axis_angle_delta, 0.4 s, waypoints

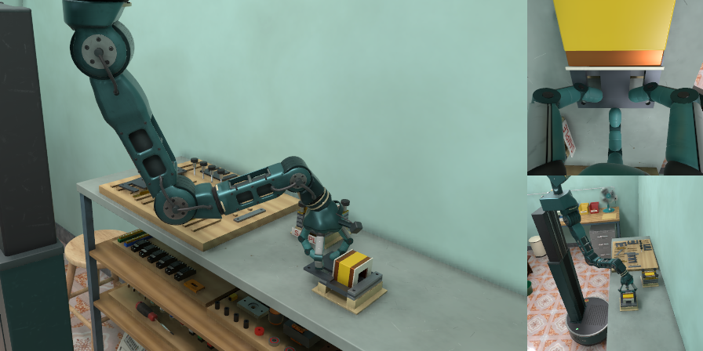R 485 -244 42, 3 -6 -100, -92 39 -5, 33, tips 0 -29 138, 26 15 137, -14 8 137. Base. Camera -315 -943 665, 61 71 -36, 77 -64 5

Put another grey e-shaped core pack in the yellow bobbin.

position: 0.1 -1.5 0.2; rotation: -0.90 -0.41 -0.15 0.1; gripper: 1.9; thumb: 0.0 2.0 -1.5; index: -2.1 -1.7 -1.8; middle: 1.6 -1.1 -1.1
base: 0.0 0.0 0.0
